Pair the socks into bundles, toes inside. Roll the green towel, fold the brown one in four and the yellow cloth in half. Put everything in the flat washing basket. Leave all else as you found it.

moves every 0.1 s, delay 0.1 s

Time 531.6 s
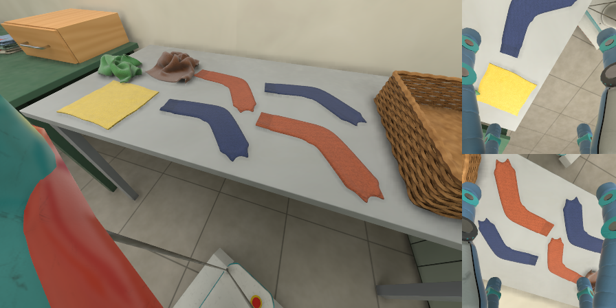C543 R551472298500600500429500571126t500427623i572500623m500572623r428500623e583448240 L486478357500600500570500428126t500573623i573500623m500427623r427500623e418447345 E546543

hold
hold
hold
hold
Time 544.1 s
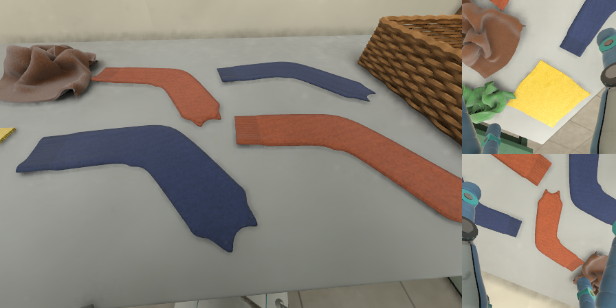C552 R500469317500600500401500514126t500427623i594500611m500572623r406500611e561446292 L412475325500600500599500485126t500573623i596500609m500427623r404500609e365450278 E509552

hold
Ri501500499r499500499 B500500504
B500500516
B500500531
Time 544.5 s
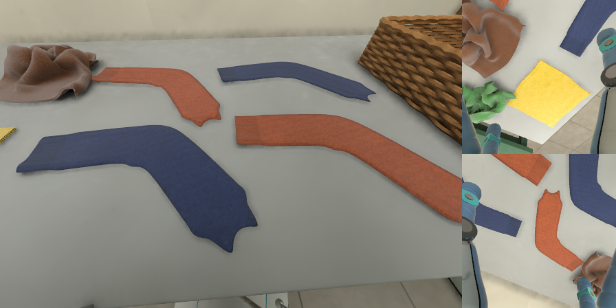C552 R500469318500600500401500514126t500427623i596500608m500572623r404500608e560446291 L412475325500600500599500485126t500573623i596500609m500427623r404500609e365450277 E509552

L498498497 B500501536
B500502527
R500499500
R501499500 L502499501
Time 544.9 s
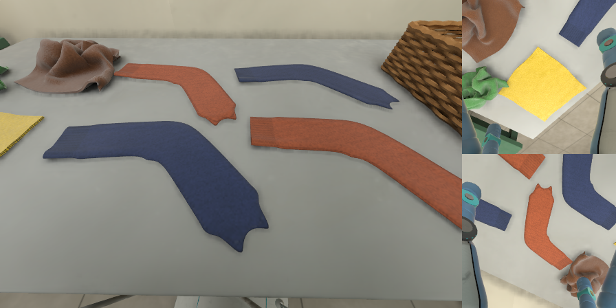C552 R500469317500600500401500514126t500427623i596500608m500572623r404500608e560446292 L412475325500600500599500485126t500573623i596500609m500427623r404500609e365450277 E509552

hold
hold
hold
hold
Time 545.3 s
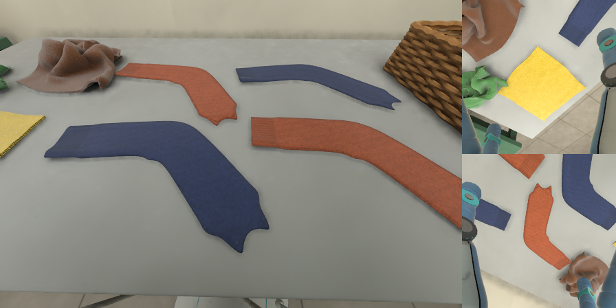C552 R500469317500600500401500514126t500427623i596500608m500572623r404500608e561446292 L412475325500600500599500485126t500573623i596500609m500427623r404500609e365450278 E509552

R499504500500498500500t500501500m500499500 L501504503500507500500t500498501m500503501e501499501 B500500500
R498509500500497500500e502502501 L502508507500515500500t500494502i498500502m500510503r502500502e502498502
R497512501500497500500t500505502i498500501m500493503r502500501e503501500 L503510509500518500500t500498501i501500500m500504502r499500500e502497502
R498511501500496500500t500502500i500500501m500498500r500500501e503500500 L503511509500518500500t500492502i497500502m500512503r503500502e502499503
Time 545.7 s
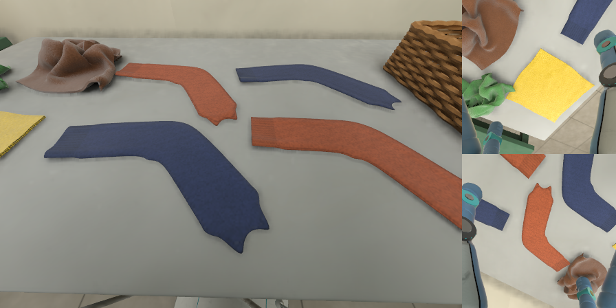C552 R499472318500600500401500511126t500428623i596500608m500571623r404500608e561447292 L413478327500600500596500471124t500569624i596500609m500432625r404500609e366450278 E509552

R498512500500496500500t500503501m500495501e503502500 L502511509500518500500t500499499i500500499m500498499r500500499e502502504
R498512501501496500500t500500499i501500499m500501499r499500499e502503501 L502511509500518500500t500494501i499500501m500509501r501500501
R498512501500496500500t500503501i500500501m500497501r500500501e503501500 L503510509501517500500t500502498i504500497m500495497r496500497
R498511501500497500500t500500499i501500500m500501499r499500500e502500500 L503510509501517500500t500499500m500500499
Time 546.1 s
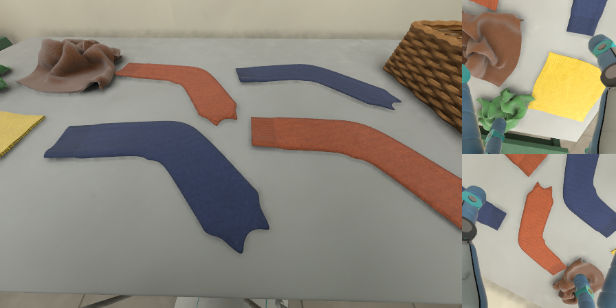C552 R498479319500600500400500504122t500432624i596500609m500567624r404500609e562448292 L414483332500600500583500444113t500564625i593500611m500438626r407500611e367451281 E509552

R497511501500497500500t500502501i500500501m500497501r500500501e501502500 L503511508500518500500t500489501i501500499m500514502r499500499
R497511501500496500500t500500499i499500500m500501499r501500500e501502500 L503511508500518500500t500497499i502500498m500501499r498500498
R498512501500496500500t500503501m500497501e502502500 L503510509500518500500m500497498
R498511501500496500500t500501499i501500499m500501499r499500499e501502500 L503510509500518500500t500499499i502500498m500501499r498500498
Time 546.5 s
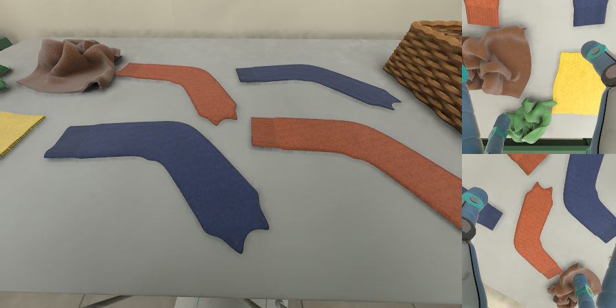C552 R497483319500600500400500500120t500433624i595500609m500566624r405500609e562448292 L416488336500600500567500426104t500560625i594500611m500442626r406500611e369453283 E509552

R498511501500496500500t500502500i501500500m500498500r499500500e501504500 L503511508500517500500t500500499i503500498m500497498r497500498
R498511501500497500500t500507501i499500501m500490502r501500501 L502511508500517500500t500497500i502500498m500504500r498500498
R498512500500497500500t500501500i500500501m500501500r500500501 L502510509500518500500t500490500i499500500m500514500r501500500
R498512500500496500500t500504501i498500502m500495501r502500502 L503510509500518500500t500499500i501500499m500499500r499500499
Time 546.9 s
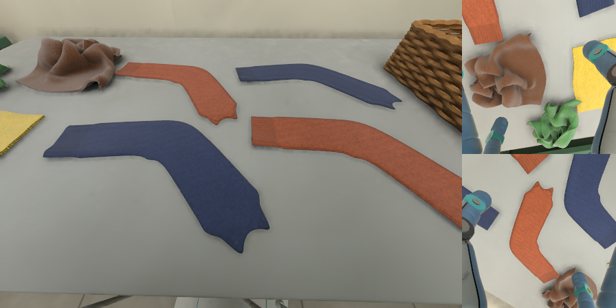C552 R497489320500600500400500494110t500438625i595500609m500561625r405500609e562449292 L417493340500600499545499411104t500559624i595500610m500441624r405500610e371456286 E509552

R498512501500496500500t500497499i501500499m500504498r499500499 L503510509501517500500t500495500i501500500m500505500r499500500
R497512501501497500500t500501500m500499500 L503510508501517500500t500502499i502500498m500496498r498500498
R497511501501497500500t500498499m500503498 L503511508500518500500t500499500m500504499
R498511501500496500500t500503500m500498500 L503511508500518500500t500501500m500499499
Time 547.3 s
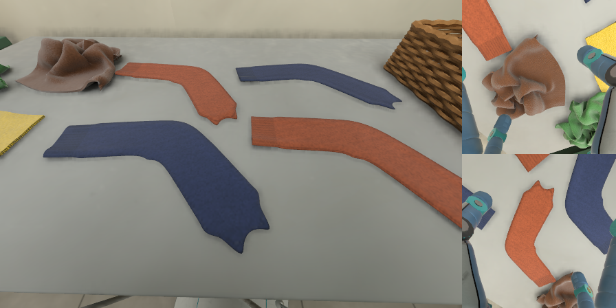C552 R495495321500600500401500488111t500438624i593500611m500562625r407500611e562453293 L418499344500600500517500401095t500555623i594500611m500446623r406500611e373460290 E509552

R498512501500496500500t500508500i501500499m500491501r499500499 L503510509500517500500
R498512501500496500500t500500499i503500497m500502499r497500497 L502510509500517500500m500500499
R498511501500496500500t500503500i503500497m500497500r497500497 L503510509500518500500t500496500i503500497m500507500r497500497
R498511501500497500500t500497499i504500496m500503498r496500496 L503510509500518500500i504500497m500503500r496500497
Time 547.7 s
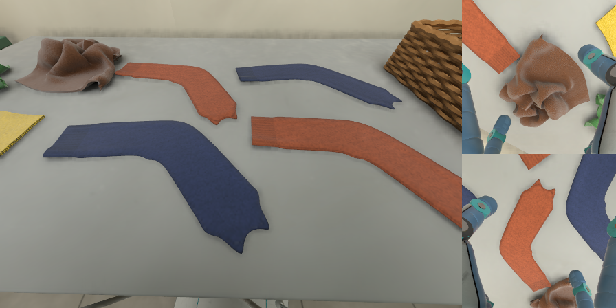C552 R495500322500600500401500483105t500441624i592500612m500559625r408500612e561456293 L419503348500600499494499400095t500555624i592500612m500447623r408500612e375462292 E509552

R498512501500497500500t500501500i504500497m500498500r496500497 L503510508500518500500t500495500m500506501
R498512501500496500500t500499499m500501499 L502511508501518500500t500499499m500501500
R498511500500496500500 L503510509501517500500m500504500
R498511500500496500500i502500498r498500498 L503510509500517500500t500495500i500500499m500510499r500500499
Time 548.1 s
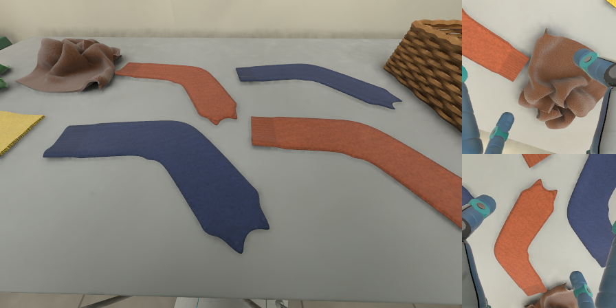C552 R494506323500600499403500477105t500441623i595500609m500559624r405500609e560460293 L421509353500600500464500407085t500551623i595500610m500452623r405500610e379466295 E509552

R498512501501497500500m500499500 L503510509500518500500t500500501i502500498m500501500r498500498
R497512501501497500500t500501500m500500499 L503511508500518500500t500494500i501500499m500507499r499500499
R497511501500496500500t500505501i499500501m500494501r501500501 L502510508500517500500t500498500m500497500
R498511501500496500500t500502500i501500500m500498500r499500500 L503510509500518500500i503500497m500499500r497500497
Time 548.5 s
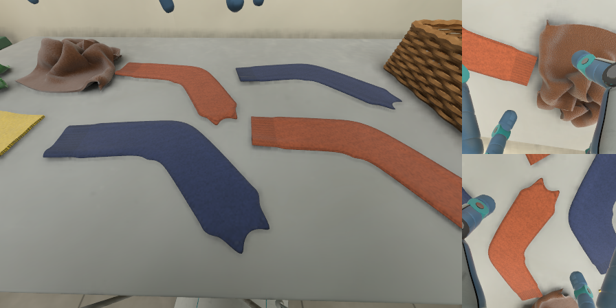C552 R493512323500600500404500472103t500442623i596500609m500558623r404500609e559463293 L422514357500600499441500420075t500546623i593500611m500458623r407500611e382468297 E509552

R498512501500496500500t500504501i499500501m500494501r501500501 L503510509500518500500t500499500
R498512501500497500500t500500499i500500499m500500499r500500499 L503510508500518500500t500497500m500501500
R498511501500497500500t500502500i499500500m500495500r501500500 L502510508501517500500t500496500i503500498m500506500r497500498
R498511501500496500500t500500499i501500499m500501500r499500499 L503510509501517500500i503500497m500503500r497500497
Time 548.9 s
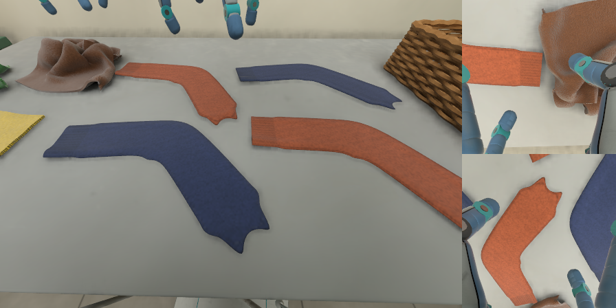C552 R492518324500600500406500467096t500445623i594500611m500554623r406500611e557466293 L423519361500600500421500438073t500544623i593500611m500457623r407500611e386471300 E509552

R498512501500496500500m500501500 L503510509500518500500t500496500m500505500
R498512501501497500500t500500501m500499500 L503510509500518500500t500491498i498500501m500511498r502500501
R498511501501497500500t500501501i503500497m500500499r497500497 L502510509500517500500t500498500i501500499m500503500r499500499
R498511500500496500500 L503510508500517500500t500495499i499500501m500508499r501500501e510501505
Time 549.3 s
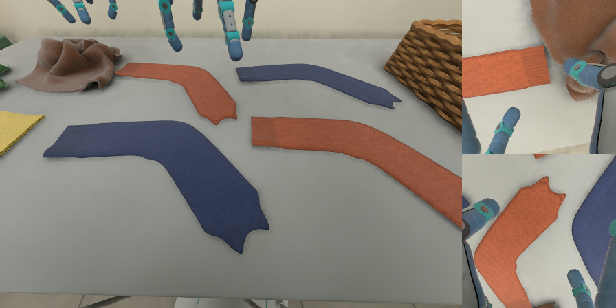C552 R491523325500600500407500462096t500445623i594500611m500554623r406500611e556468292 L424524365500600500409500458059t500537622i594500610m500465622r406500610e389472301 E509552

R498512500500496500500t500505500i502500498m500494500r498500498 L503510508500518500500t500501501i502500498m500496501r498500498
R498512501500496500500t500500499i503500497m500499500r497500497 L503510509501518500500m500499501
R497512501500496500500t500504500i502500498m500493501r498500498 L502511509501518500500t500500501m500497501
R497511501500497500500t500499500i503500497m500500501r497500497 L502510509500518500500t500499500m500500501
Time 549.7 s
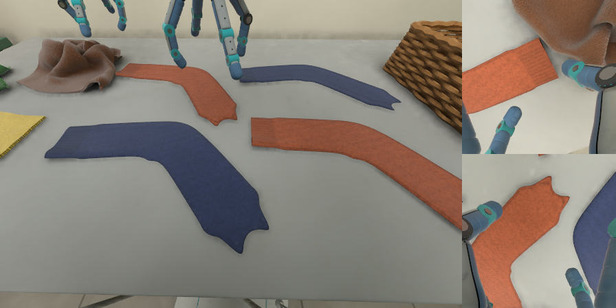C552 R490530326500600500410500456090t500448623i593500612m500551623r407500611e554472292 L426530370500600500401500487060t500537623i596500609m500464623r404500609e395475304 E509552

R498511501500497500500t500501500m500501500 L503510508500517500500t500496499i500500501m500506499r500500501
R499510501500497500500 L503509508500516500500t500499500i501500500m500501500r499500500
R499506500 L502505505500510500500t500499500
R499501499501499500500
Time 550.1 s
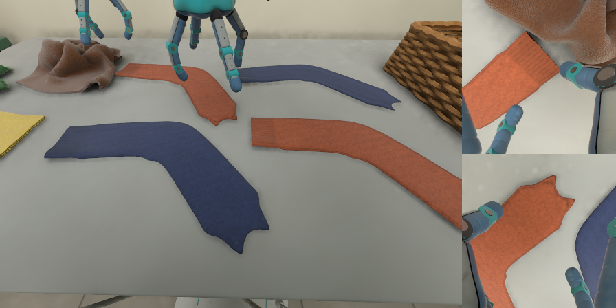C552 R489534326500600499412500453089t500449623i593500612m500551623r407500612e553475291 L427534373500600499400500508055t500535623i597500608m500467623r403500608e399476306 E509552

Lm500499500
hold
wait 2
R500498499
R500497499 L500497498
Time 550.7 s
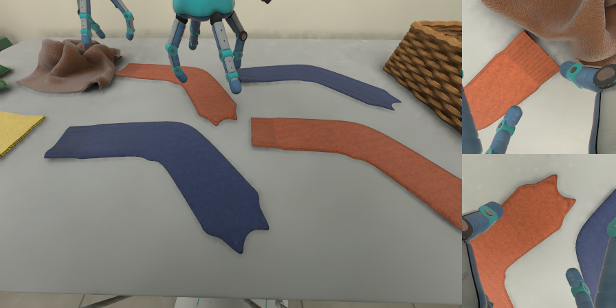C552 R489534326500600500412500452090t500449623i593500612m500552623r407500612e553475291 L427534374500600500400500509057t500535623i597500608m500465623r403500608e400476306 E509552

hold
hold
hold
R500508499 L506508498
R501518498 L512518497500501500500
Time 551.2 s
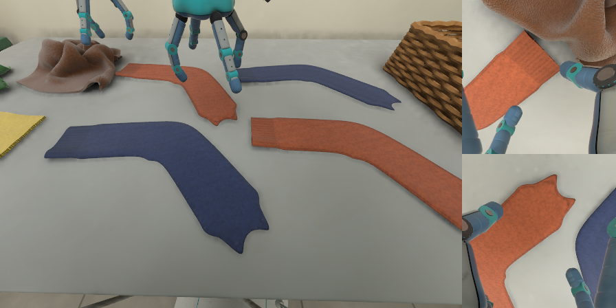C552 R489534326500600500412500452090t500449623i593500612m500552623r407500612e553475291 L427534373500600500400500509057t500535623i597500608m500465623r403500608e400476306 E509552

R501521497e498509499 L513521497
R500518498 L511518497
R500516498 L508515497
R500515498 L505514498
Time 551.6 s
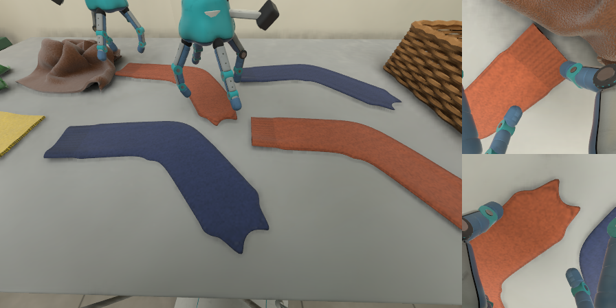C552 R489542326500600500412500452090t500449623i593500612m500552623r407500612e552478290 L432542372500600499400500510057t500535623i597500608m500465623r403500608e403481306 E509552

R500513499 L503513499
R500511500500500500500 L501512499
R500509499 L500510499
R500508499 L500508499
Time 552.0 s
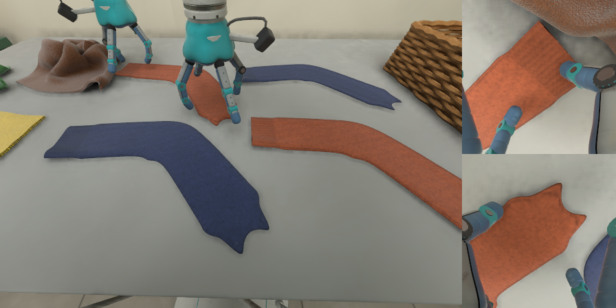C552 R490549326500600500412500452090t500449623i593500612m500552623r407500612e551483289 L433549372500600499400500510057t500535623i597500608m500465623r403500608e405484306 E509552

R500507499 L499506499
R500506499 L499505499
L500503499
hold
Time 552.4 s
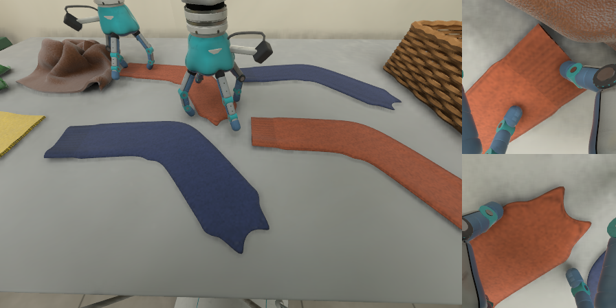C552 R489552326500600500412500452090t500449623i593500612m500552623r407500612e550484289 L433552372500600499400500510057t500535623i597500608m500465623r403500608e406486306 E509552

hold
R500500500 L500501499
R500502500 L500502499
R500503499 L500503499
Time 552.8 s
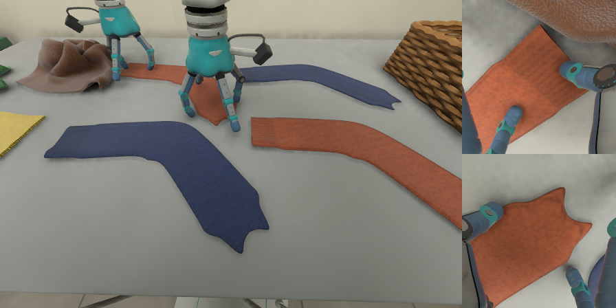C552 R490553326500600500412500452090t500449623i593500612m500552623r407500612e550484289 L433553372501600500400501510056t500535623i597500608m500466623r403500608e406486306 E509552

R500502499 L499504499
R500502499 L499504499t500499500
L499504499500500501500
Lm500498501
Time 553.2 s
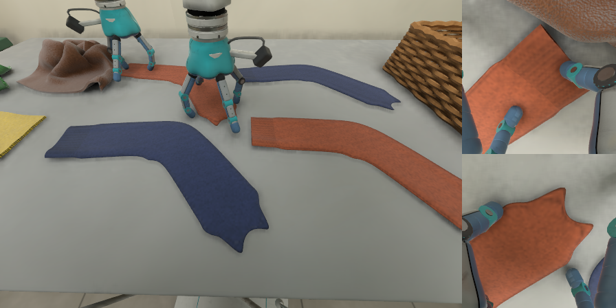C552 R489553326499600500412499452090t500449623i593500612m500551623r407500612e550485289 L433553372501600500400501510056t500535623i597500608m500466623r403500608e406486307 E509552

hold
Rm500499500 Lm500499501
Rt500504500i503500497m500493500r497500497 L499502499t500496499i499500501m500505499r501500501
R500501499t500509500i501500499m500486500r499500499 L499501499t500492498i496500503m500511498r504500503
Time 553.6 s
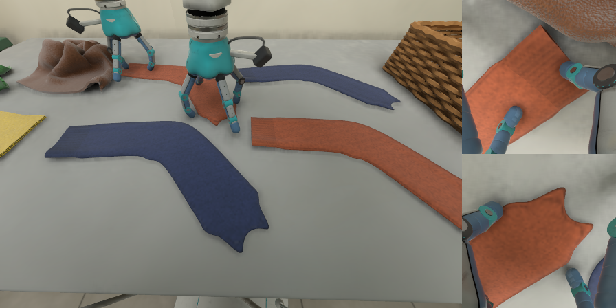C552 R489553326499600500412499452089t500448623i593500612m500551623r407500612e550485289 L433553372500600500400500510056t500535623i597500608m500466622r403500608e406486307 E509552

Rt500517499i499500501m500475498r501500501 Lt500486496i494500505m500519494r506500505
R501500500t500522496i497500502m500467493r503500502 Lt500486496m500519494
Rt500515497i494500504m500477495r506500504 Lt500491498i495500504m500512497r505500504
Rt500507500i494500504m500494500r506500504 Lt500497501i495500504m500503501r505500504
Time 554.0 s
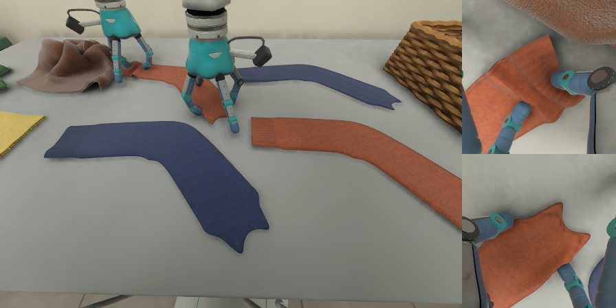C552 R490553326500600500412500452044t500468621i589500614m500525619r411500614e550485288 L433553372500600500400500510023t500520619i591500613m500484617r409500613e406486306 E509552

Rt500502501i494500504m500502503r506500504 Lt500501502i494500504m500498503r506500504
Rt500500501i498500502m500504503r502500502 Lt500502502i497500502m500496503r503500502
Rt500495502i504500497m500509503r496500497 Lt500505502i503500498m500493503r497500498
Rt500489502i510500492m500515502r490500492 Lt500508502i509500493m500489503r491500493
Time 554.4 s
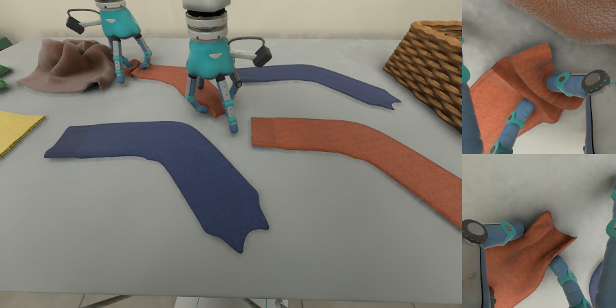C552 R490553326500600500412500452039t500472621i584500618m500524621r416500618e550485288 L433553372500600500400500510022t500519620i586500617m500484620r414500617e406486306 E509552

Rt500487502i510500492m500516502r490500492 L500499499t500509503m500489503
Rt500488501i509500493m500515501r492500493 Lt500508502m500490502
Rt500492500i505500496m500513501r495500496 Lt500506502i503500497m500491502r497500497
Rt500494500m500511501 Lt500505501i504500496r496500496
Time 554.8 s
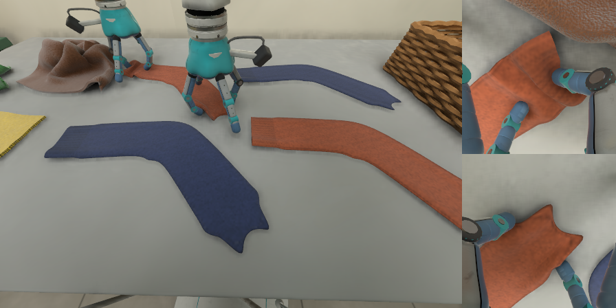C552 R489553326500600500412500452063t500460623i594500610m500536622r406500610e550485289 L433553372500600500400500510039t500527622i592500612m500475622r408500612e406486306 E509552

Rt500499500m500509501 Lt500504501m500494502
Rt500502500m500499501 Lt500498500m500501500
Rt500510499i498500501m500486499r502500502 Lt500491497i503500498m500510497r497500498
Rt500519496i496500503m500473493r504500504 Lt500486495i499500500m500518493r501500500
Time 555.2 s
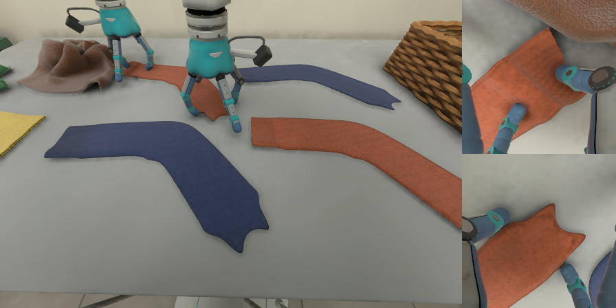C552 R489553326499600500412500452072t500457623i597500608m500542623r403500608e550485289 L433553372500600500400500510044t500529623i592500612m500472622r408500612e406486306 E509552

Rt500524493i495500504m500465487r505500505 Lt500486495i497500503m500519493r503500503
Rt500515496i495500504m500479493r506500505 Lt500493498i495500504m500511497r505500504
Rt500503501i495500504m500497502r506500505 Lt500499501i495500504m500501501r505500504
Rt500497503i497500502m500506506r503500502 Lt500502502i496500502m500497503r504500502
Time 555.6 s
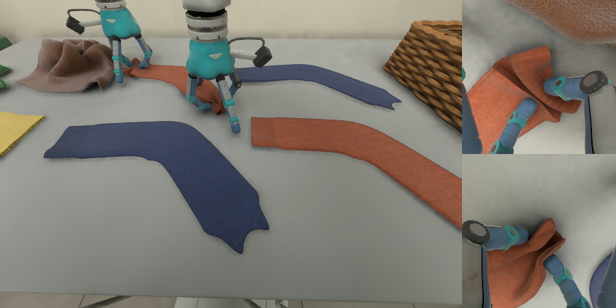C552 R490553326500600500412500452020t500479618i592500612m500512614r409500613e550485288 L433553372500600500400500510013t500515618i590500614m500489617r410500614e406486306 E509552

Rt500492503i502500499m500513506r498500498 Lt500505503i502500498m500493504r498500498
Rt500488503i506500495m500518505r496500497 Lt500508503i507500494m500489504r493500494
Rt500489502i507500495m500518503r494500496 Lt500508503i510500493m500488504r490500493
Rt500476503i503500498m500490498r492500494 Lt500508502m500490503
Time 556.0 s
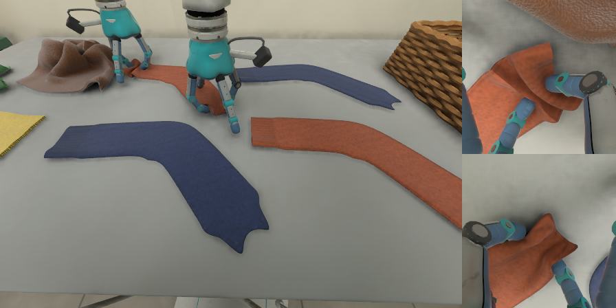C552 R489553326500600500412500452037t500473621i593500612m500523621r412500616e550485288 L433553372500600500400500510022t500519621i589500614m500483620r411500614e406486306 E509552

Rt500491501i499500500m500472489r497500497 Lt500507502m500492503
Rt500513495i495500504m500456479r501500501 Lm500493502
Rt500506499i503500497m500518503r497500497 Lt500504501m500493502
Rt500503500i505500495m500532509
